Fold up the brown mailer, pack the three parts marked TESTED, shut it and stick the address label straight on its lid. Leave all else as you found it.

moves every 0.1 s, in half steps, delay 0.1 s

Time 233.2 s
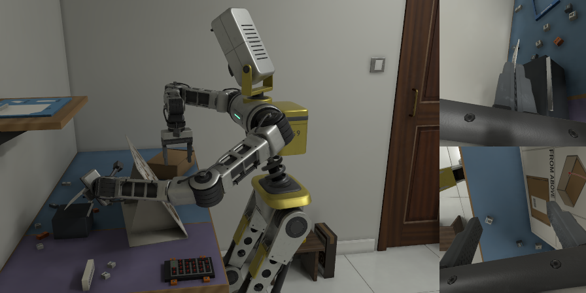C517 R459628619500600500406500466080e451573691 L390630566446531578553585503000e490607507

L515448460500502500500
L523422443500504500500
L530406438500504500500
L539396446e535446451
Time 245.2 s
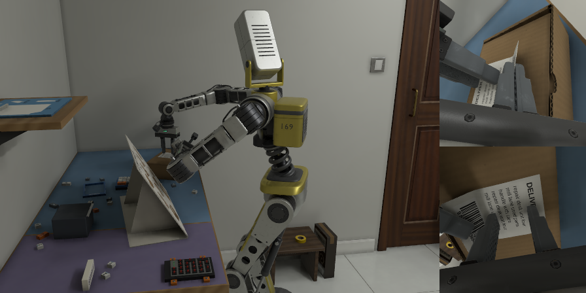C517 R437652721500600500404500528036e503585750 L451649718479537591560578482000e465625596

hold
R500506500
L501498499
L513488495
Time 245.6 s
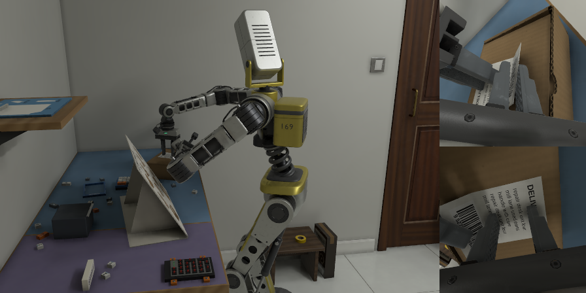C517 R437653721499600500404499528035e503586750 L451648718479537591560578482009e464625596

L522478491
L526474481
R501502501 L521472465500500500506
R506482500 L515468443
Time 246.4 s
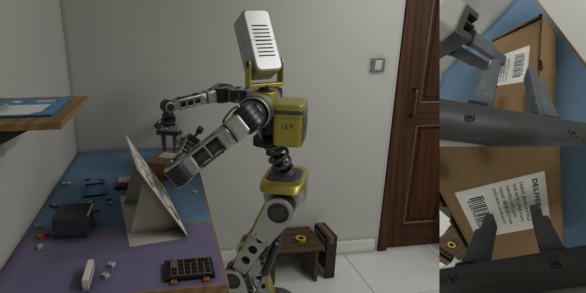C517 R441647720500600500404500528042e505584753 L458636699478537590560578483031e464621578

R520526494 L484456414500502500511
R508534497 L485462428e507434425
R503532500 L488470445e509444443
R500520500 L493484469
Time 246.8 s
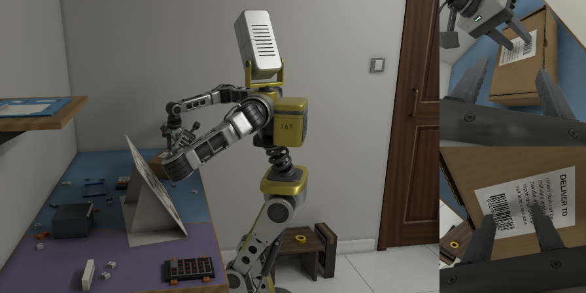C517 R446652718500600500404500528044e508586755 L455626679479537590560578482060e466606556

R500504500
R500480500
R501454501
R505436510500504500500
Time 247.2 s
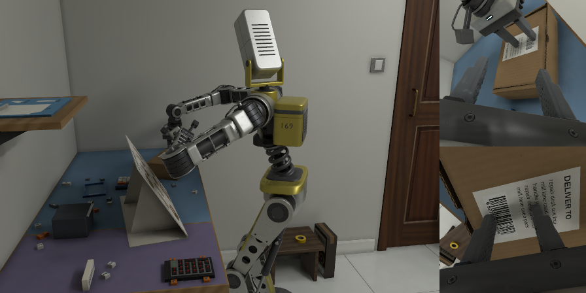C517 R446650718500600500404500528044e508584756 L454625677479537591560578482060e466605555

R511434524500508500505e515462516
R523442549500514500500
R532452571500518500504
R537458581499522499500
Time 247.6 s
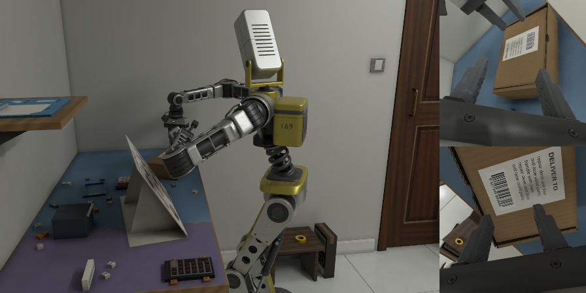C517 R450637726499600500407499536053e516578762 L454625677479537591560578482060e466605555

R536460582500524497504
R534462581501524499500
R535462579500522500503
R531468567500518500500
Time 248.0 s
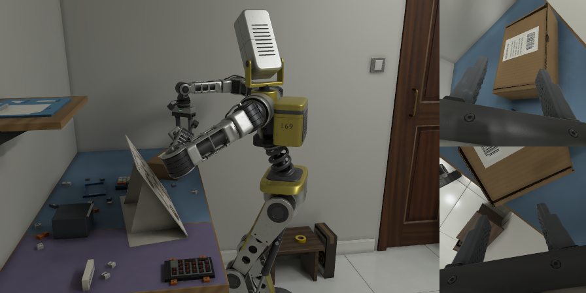C517 R458628744500600500415500552060e528575769 L454625677479537591560578482060e466605555

R523476552500514500500e530484512
R512486528501508499500e519490506
R503496508e504498501
hold
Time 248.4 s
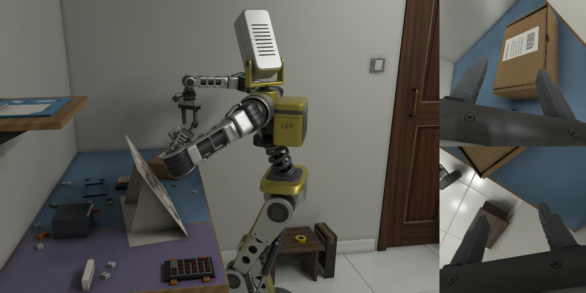C517 R462623753500600500419500559060e532573770 L454625677479537591560578482060e466605555

R499500499500500500500
hold
hold
hold
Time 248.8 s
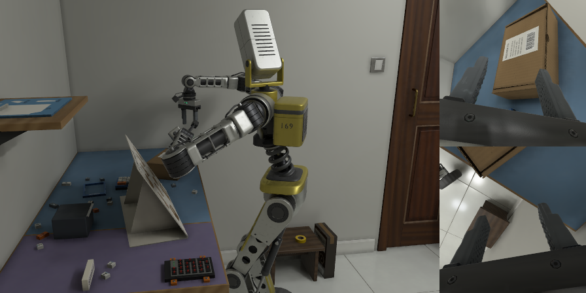C517 R462624753500600500419500559060e532573770 L454625677479537591560578482060e466605555

hold
hold
hold
hold
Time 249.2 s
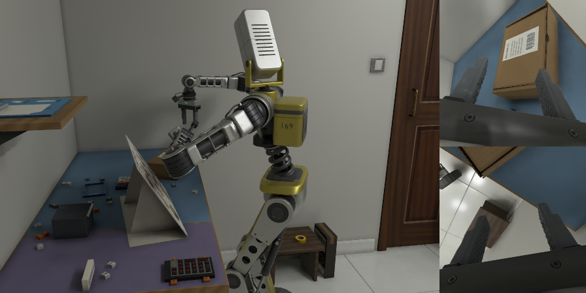C517 R462624753500600500419500559060e532573770 L454625677479537591560578482060e466605555

hold
hold
hold
hold
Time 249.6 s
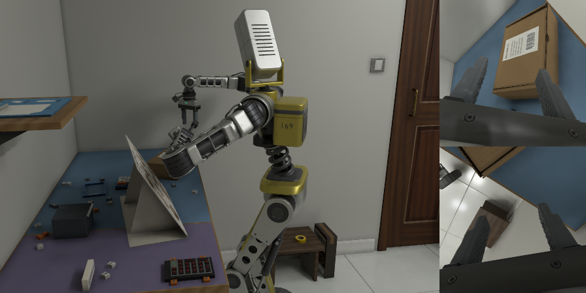C517 R462624753500600500419500559060e532573770 L454625677479537591560578482060e466605555

done
